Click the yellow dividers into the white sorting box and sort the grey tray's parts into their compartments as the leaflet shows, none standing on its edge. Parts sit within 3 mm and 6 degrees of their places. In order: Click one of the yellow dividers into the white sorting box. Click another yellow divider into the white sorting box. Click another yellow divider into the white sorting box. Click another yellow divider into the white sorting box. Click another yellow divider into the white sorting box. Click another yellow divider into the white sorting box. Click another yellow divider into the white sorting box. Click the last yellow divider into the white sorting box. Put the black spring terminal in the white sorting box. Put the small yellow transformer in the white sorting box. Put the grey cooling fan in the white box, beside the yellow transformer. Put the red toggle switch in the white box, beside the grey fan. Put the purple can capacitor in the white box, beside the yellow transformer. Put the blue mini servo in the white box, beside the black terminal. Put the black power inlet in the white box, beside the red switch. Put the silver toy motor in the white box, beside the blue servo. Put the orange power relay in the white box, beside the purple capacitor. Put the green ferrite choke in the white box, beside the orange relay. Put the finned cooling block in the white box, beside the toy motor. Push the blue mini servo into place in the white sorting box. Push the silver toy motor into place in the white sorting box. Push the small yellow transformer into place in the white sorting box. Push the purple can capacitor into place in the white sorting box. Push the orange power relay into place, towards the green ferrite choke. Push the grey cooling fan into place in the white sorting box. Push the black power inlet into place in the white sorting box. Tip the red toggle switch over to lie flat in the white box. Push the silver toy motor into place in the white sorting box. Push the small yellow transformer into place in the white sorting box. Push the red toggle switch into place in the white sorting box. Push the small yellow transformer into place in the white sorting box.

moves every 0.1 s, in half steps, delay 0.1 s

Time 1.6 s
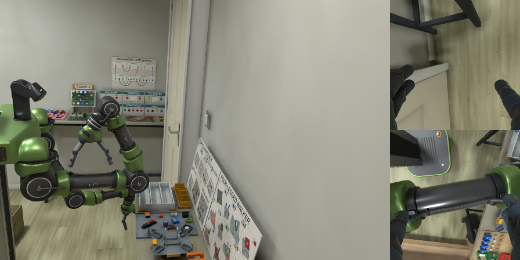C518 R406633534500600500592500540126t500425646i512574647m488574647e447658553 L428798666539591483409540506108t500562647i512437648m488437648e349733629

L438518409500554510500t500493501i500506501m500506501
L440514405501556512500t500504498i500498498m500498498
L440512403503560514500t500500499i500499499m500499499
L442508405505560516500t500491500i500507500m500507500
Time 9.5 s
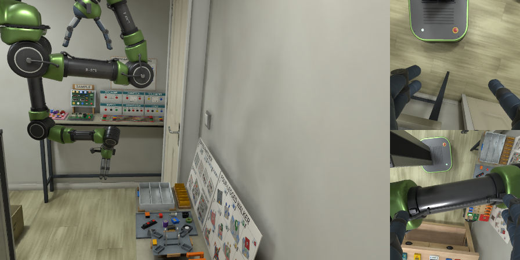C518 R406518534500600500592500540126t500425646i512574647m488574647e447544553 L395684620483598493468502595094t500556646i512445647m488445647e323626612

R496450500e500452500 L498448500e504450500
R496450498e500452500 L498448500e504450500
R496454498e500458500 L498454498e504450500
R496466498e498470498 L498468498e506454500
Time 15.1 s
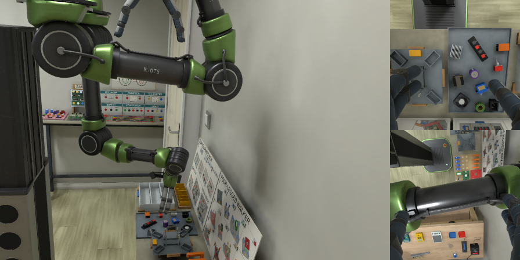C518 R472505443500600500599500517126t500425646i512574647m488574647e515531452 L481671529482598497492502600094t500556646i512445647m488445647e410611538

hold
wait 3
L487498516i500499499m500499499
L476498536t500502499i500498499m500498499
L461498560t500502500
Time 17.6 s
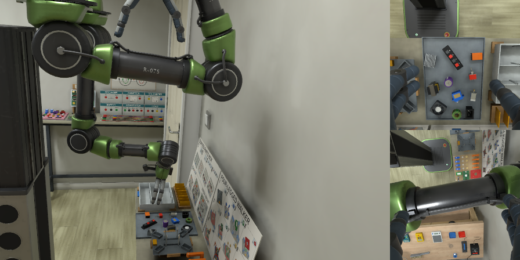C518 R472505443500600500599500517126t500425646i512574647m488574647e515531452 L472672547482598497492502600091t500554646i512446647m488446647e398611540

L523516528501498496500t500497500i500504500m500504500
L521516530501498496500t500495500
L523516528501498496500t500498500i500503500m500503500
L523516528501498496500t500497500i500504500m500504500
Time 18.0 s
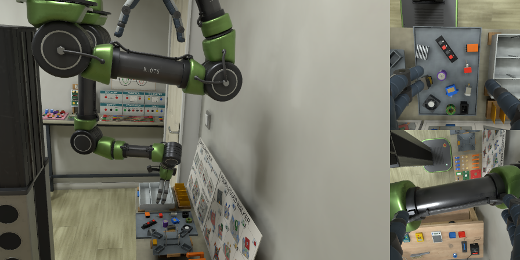C518 R472505443500600500599500517126t500425646i512574647m488574647e515531452 L477675553484599497490501600083t500550646i512450647m488450647e402611540

L523516528500498494500t500497500i500504500m500504500
L523516528501498493500i500505500m500505500
L521516530t500496500i500505500m500505500
L523516528501498496500t500493500i500505500m500505500
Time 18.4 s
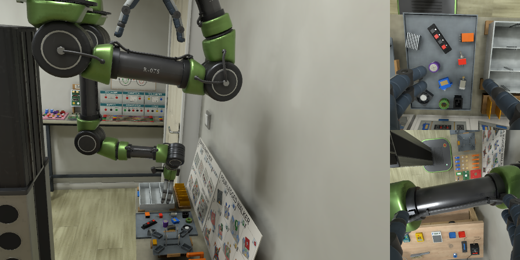C518 R472505443500600500599500517126t500425646i512574647m488574647e515531452 L482678558487599497489501599076t500547646i512455647m488455647e405612539

L523514528501498496500t500496500i500505500m500505500
L523514528501498496500t500493500i500505500m500505500
L521516527503498494500i500505500m500505500
L521516527i500505500m500505500
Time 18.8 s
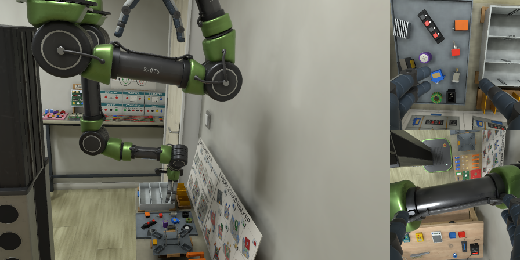C518 R472505443500600500599500517126t500425646i512574647m488574647e515531452 L486681563489599498488501599063t500541646i512460647m488460647e409611540

L523516528501498496500t500495500i500505500m500505500
L521516530501498496500t500495500i500505500m500505500
L523514528500498494500t500495500i500505500m500505500
L523516528501498496500t500494500i500505500m500505500
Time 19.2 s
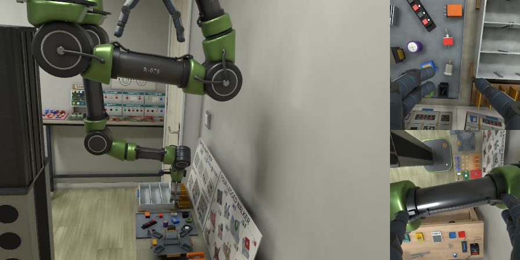C518 R472505443500600500599500517126t500425646i512574647m488574647e515531452 L491685568492600498486501599052t500535646i512466647m488466647e414611540

L523516528501498496500t500494500i500505500m500505500
L523514528503498494500t500494500i500505500m500505500
L521514527t500494500i500505500m500505500
L523514528501500496500t500493500i500506500m500506500
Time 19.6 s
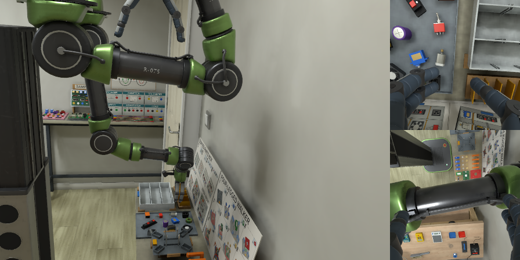C518 R472505443500600500599500517126t500425646i512574647m488574647e515531452 L495687573494600499485501599041t500529646i512471647m488471647e417611541

L523516528501498496500t500494500i500506500m500506500
L523516528500498494500t500493500i500506500m500506500
L523516528501498493500i500506500m500506500
L521516527t500494500i500506500m500506500
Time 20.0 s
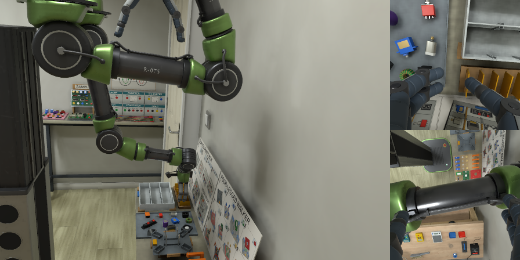C518 R472505443500600500599500517126t500425646i512574647m488574647e515531452 L500691579497600499484501599025t500521646i512478647m488478647e424610543

L521514527501498496500i500506500m500506500
L519512524501498496500t500496498i500502499m500502499
L514508517t500491497i500507498m500507498
L504504507t500500499i500502500m500502500
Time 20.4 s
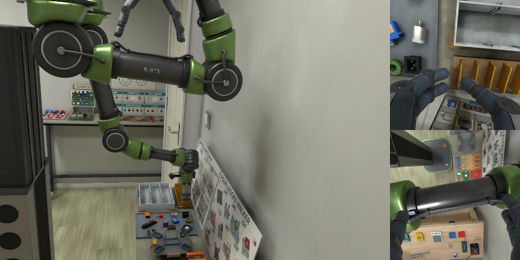C518 R472505443500600500599500517126t500425646i512574647m488574647e515531452 L504694584500600500483500599014t500515645i512484646m488484646e428609545

Lt500502501
hold
hold
hold
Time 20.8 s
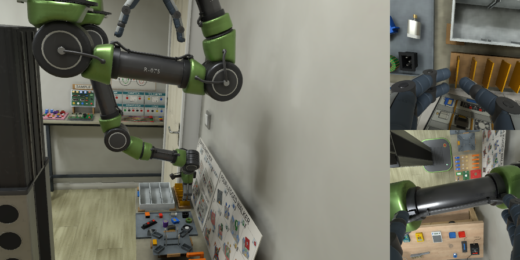C518 R472505443500600500599500517126t500425646i512574647m488574647e515531452 L504694584500600500483500599013t500515646i512485647m488485647e428609545

hold
L499512499
L497526500
L497536500
L497534500
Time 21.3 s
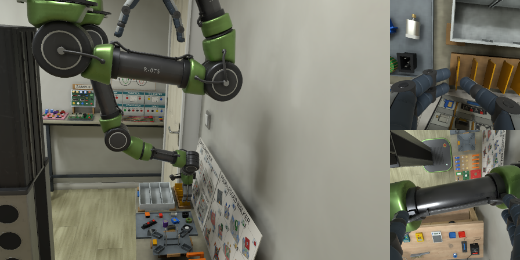C518 R472505443500600500599500517126t500425646i512574647m488574647e515531452 L504697584500600500483500599013t500515646i512485647m488485647e430608546

L497524500
hold
hold
Lt500496500i500504500m500504500
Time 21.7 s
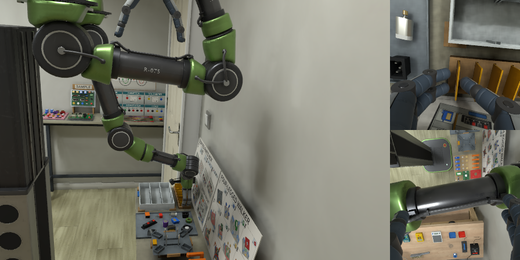C518 R472505443500600500599500517126t500425646i512574647m488574647e515531452 L504701584500600500483500599013t500515646i512485647m488485647e431608546

Lt500495500i500505500m500505500
Lt500495500i500505500m500505500
L499498499501500501500t500495500i500505500m500505500
Lt500495500i500505500m500505500
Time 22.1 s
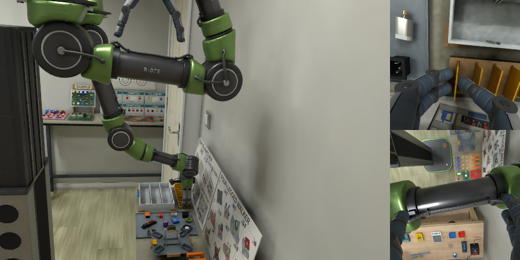C518 R472505443500600500599500517126t500425646i512574647m488574647e515531452 L504701584500600500483500599004t500511646i512490647m488490647e432608546

Lt500495500i500505500m500505500
Lt500492496i500507497m500507497
Lt500483490i500513493m500513493
Lt500476484i500519489m500519489
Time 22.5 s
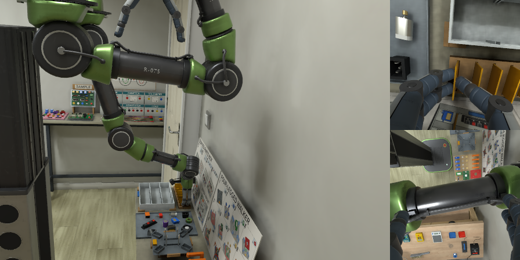C518 R472505443500600500599500517126t500425646i512574647m488574647e515531452 L504701584500600500483500599000t500508646i512493647m488493647e432608546

Lt500478486i500518490m500518490
Lt500478487i500519490m500519490
hold
hold
L497480500
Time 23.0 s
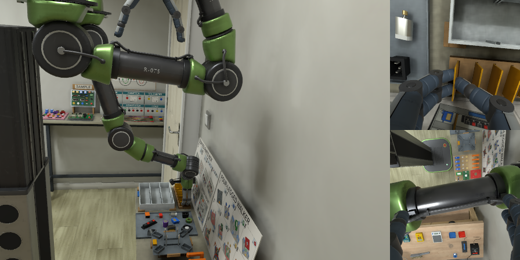C518 R472505443500600500599500517126t500425646i512574647m488574647e515531452 L504701584500600500483500599000t500506644i512493646m488494646e432608546

L494462500
L480444500499500499500
L460440500499500496500
L428456502497500494500
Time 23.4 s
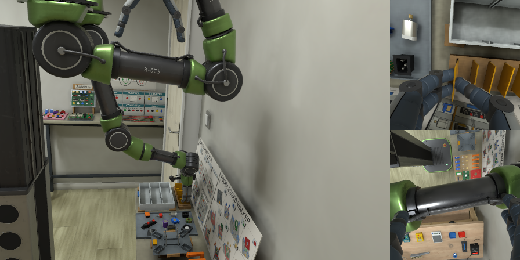C518 R472505443500600500599500517126t500425646i512574647m488574647e515531452 L502694585500600500483500599000t500506644i512493646m488494646e425610545

L401480504496500493500
L384496506494500492500
L380502505496500490500
L381502506496500490500
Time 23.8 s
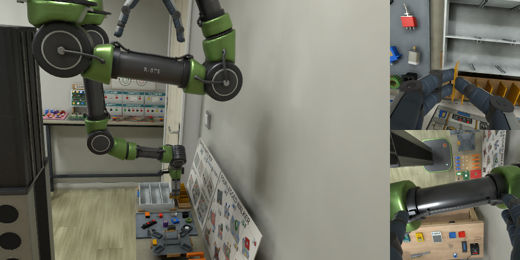C518 R471505443500600500599500517126t500425646i512574647m488574647e515531452 L485690585505600497483504599000t500506644i512493646m488494646e405612539

L383502505496500490500
L388502505494500492500
L398502504496500493500
L418500503497500494500
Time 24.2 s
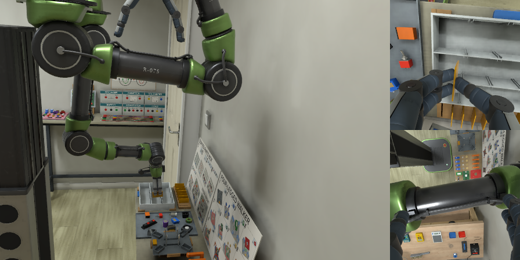C518 R472505443500600500599500517126t500425646i512574647m488574647e515531452 L465691587511599494484508598000t500506644i512493646m488494646e389609528

L439500502499500496500
L463500500500500497500
hold
hold
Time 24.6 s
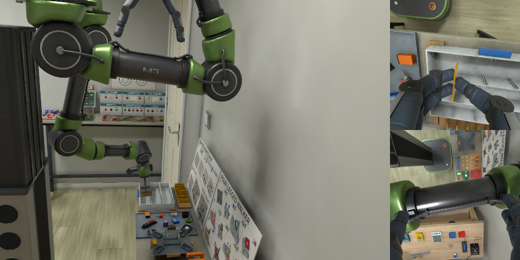C518 R472505443500600500599500517126t500425646i512574647m488574647e515531452 L455691587514599492484510598000t500506644i512493646m488494646e385608523

hold
hold
hold
L499500501497500500500
L499502501494500500500
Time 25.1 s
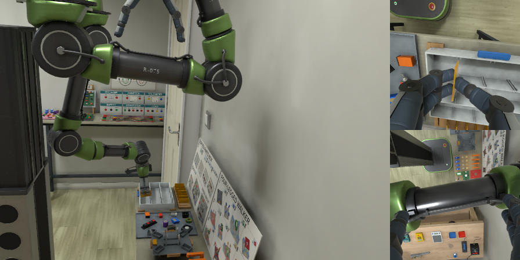C518 R472505443500600500599500517126t500425646i512574647m488574647e515531452 L455691587514599492484510598000t500506644i512493646m488494646e385608523

L499502501494500500500
L499502501494502500500
L499504501
L499506501497500500500t500479488
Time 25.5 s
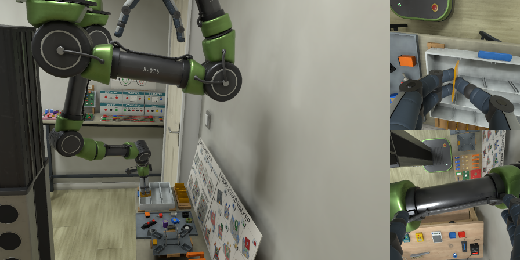C518 R472505443500600500599500517126t500425646i512574647m488574647e515531452 L455692587514598489485513598000t500506644i512493646m488494646e387608523

L497508500
L497508500
L496506499
L494504497
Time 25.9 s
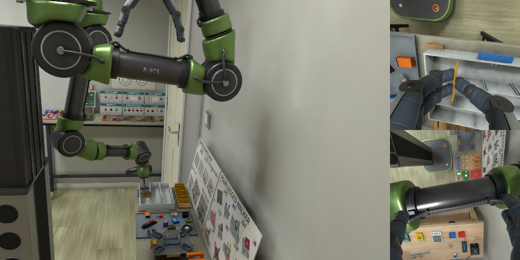C518 R472505443500600500599500517126t500425646i512574647m488574647e515531452 L455693587514598488484514598000t500506644i512493646m488494646e388608523

L496504499500500503500
L499506499499500507500
L503510500497500511500
L504512501497500514500
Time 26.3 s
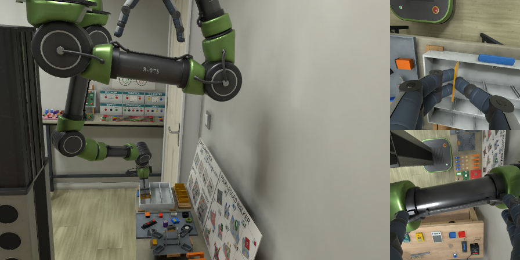C518 R472505443500600500599500517126t500425646i512574647m488574647e515531452 L455695587510599487484514598000t500506644i512493646m488494646e389609525

L504512501499500513500
L504510501499500513500
L503508500
hold
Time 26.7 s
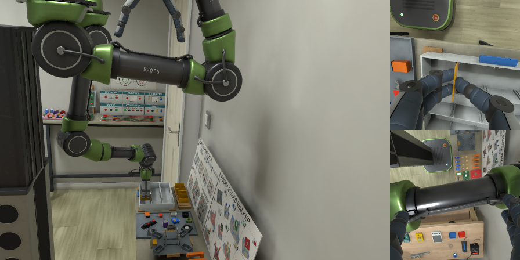C518 R472505443500600500599500517126t500425646i512574647m488574647e515531452 L455697587502599486483514598000t500506644i512493646m488494646e392610529

hold
hold
L499508499
L499518499
L497526500
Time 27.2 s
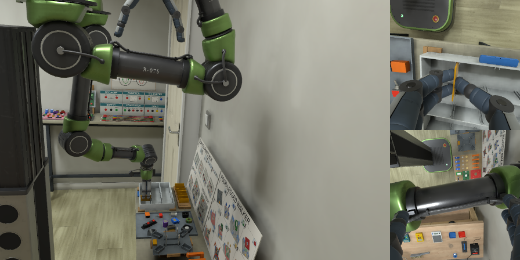C518 R472505443500600500599500517126t500425646i512574647m488574647e515531452 L456698587502599486483514598000t500506644i512494646m488494646e393610529

L497526500
L499522499500500500500
L499518499
L499518499
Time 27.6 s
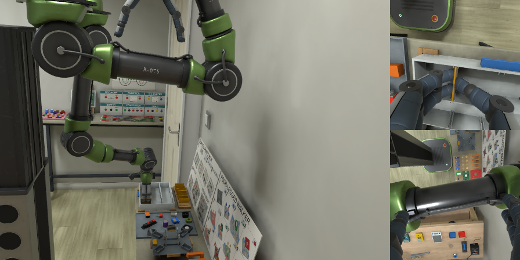C518 R472505443500600500599500517126t500425646i512574647m488574647e515531452 L456702587502599486483514598000t500506644i512494646m488494646e394610530

L499518499t500480489i500519490
Lt500478487i500518491
Lt500483491i500514494m500514494
L499510499t500494497i500505498m500505498
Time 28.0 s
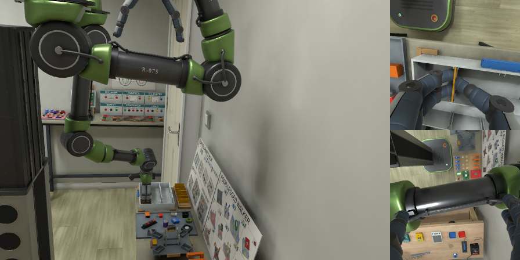C518 R471506442500600500599500517126t500425646i512574647m488574647e515531452 L456702588502599487483514598000t500506644i512493646m488493646e394610530

L499502499t500501500i500499500m500499500
L497498497t500503500i500499500m500499500
L499494499t500504501i500498500m500498500
L499476499t500503500i500497500m500497500
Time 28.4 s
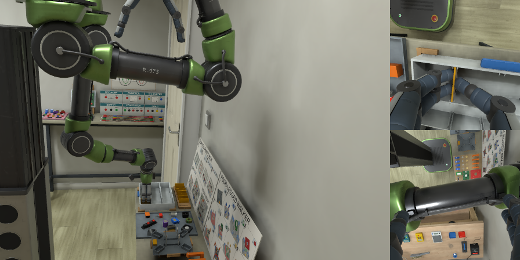C518 R472506443500600500599500517126t500425646i512574647m488574647e515531452 L456702587502599486483514597000t500508644i512491646m488491646e394610530

L506458500t500502500
L535458501503500500500t500502500
L572468504507500501500t500503501i500498500m500498500
L605482508510500501500t500503501
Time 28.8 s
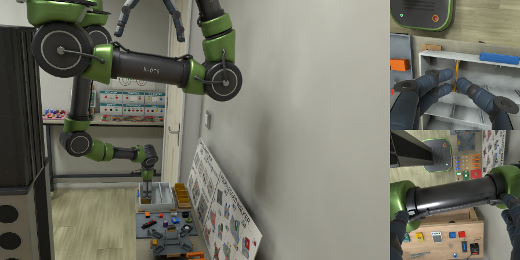C518 R471505443500600500599500517126t500425646i512574647m488574647e515531452 L459696588502599487483513598005t500511644i512489646m488488646e395611532

L620490509510500501500
L626496509508500500500t500502501
L625496508508500500500i500499500m500499500
L619496508510500501500
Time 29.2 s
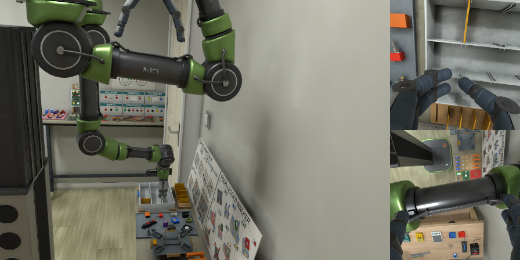C518 R472505443500600500599500517126t500425646i512574647m488574647e515531452 L481695590501600493483507598009t500514645i512487646m488487646e411611542

L609494506510502501500
L588496505508502500500
L564496504
L535498501
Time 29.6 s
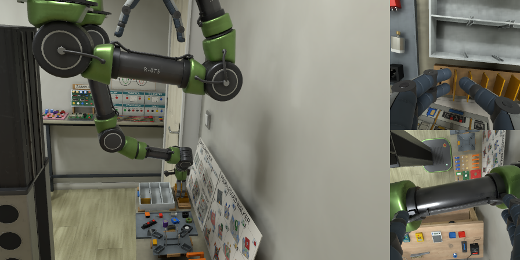C518 R472505443500600500599500517126t500425646i512574647m488574647e515531452 L500694591500600499483501599010t500514645i512487646m488487646e427609547

L514498500501500499500
L501498499
hold
hold
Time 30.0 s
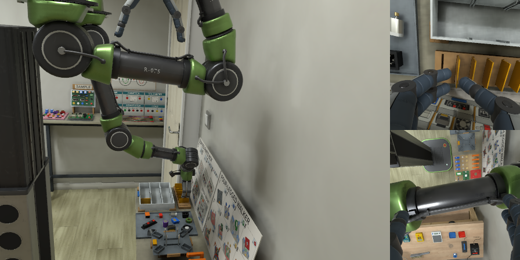C518 R472505443500600500599500517126t500425646i512574647m488574647e515531452 L503694591500600500483500599010t500514646i512487646m488487646e429608547

L497512500
L496528501
L496536501500498500500
L496536501
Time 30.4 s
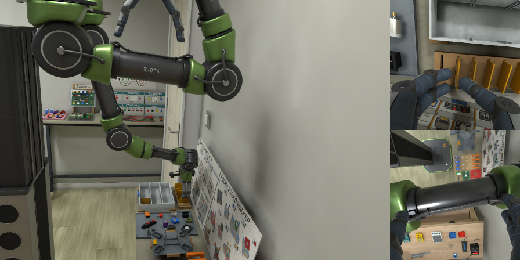C518 R472505443500600500599500517126t500425646i512574647m488574647e515531452 L503697591500600500483500599010t500514646i512487646m488487646e430608548

L497522500
L497510500500500500500
hold
Lt500496500i500503500m500503500
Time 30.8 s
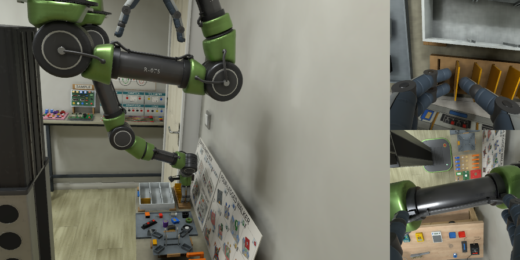C518 R472505443500600500599500517126t500425646i512574647m488574647e515531452 L503701592500600500483500598011t500514646i512487646m488487646e432608548

Lt500495500i500504500m500504500
L499498499t500495500m500504500
Lt500495500i500504500m500504500
Lt500495500i500504500m500504500
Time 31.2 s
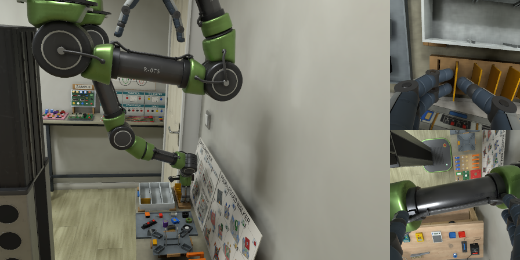C518 R472505443500600500599500517126t500425646i512574647m488574647e515531452 L503701592500600500483500598002t500510646i512490646m488490646e432607548

Li500504500m500504500
Lt500496498i500502499m500503499
Lt500487492i500509495m500510495
Lt500479487i500516492m500516492
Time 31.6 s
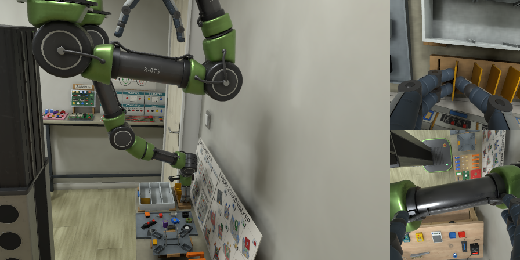C518 R472505443500600500599500517126t500425646i512574647m488574647e515531452 L503701592500600500483500598000t500507646i512492647m488492647e432608548

Lt500477486i500518491m500518491
Lm500518491
hold
hold
L499476499
